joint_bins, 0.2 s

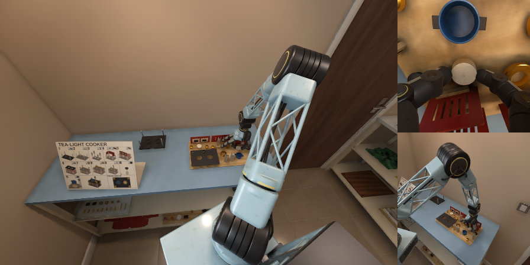R joints 57 44 18 111 -26 29 -70, 503 -423 913, -1 0 -100, 67 74 -1, 33, tips 0 -29 175, 30 119 162, 0 27 177, -30 119 162. Torso joints 603. Base. Camera 12 165 1758, 63 -33 -70, -46 -89 0

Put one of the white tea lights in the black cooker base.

129 127 129 128 128 129 128 30 128 129 128 128 124 131 128 126 128 128 124 131 128 128 128 128
